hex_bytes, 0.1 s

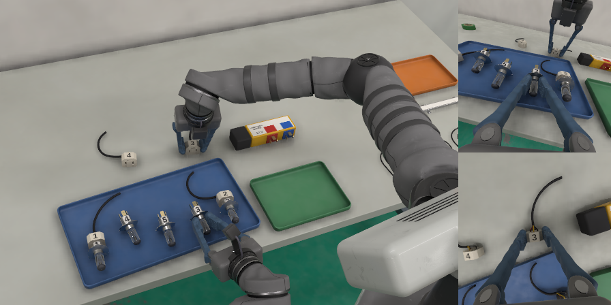R -2 1032 963, -6 96 27, 98 0 20, 34. L 33 1030 732, -48 31 82, 86 0 50, 15. Camera 1056, 6 74 67, 100 -8 0

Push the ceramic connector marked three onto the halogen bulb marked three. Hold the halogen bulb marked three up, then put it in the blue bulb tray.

8027FA7FF800800800FFF8007FF800800800800FFF
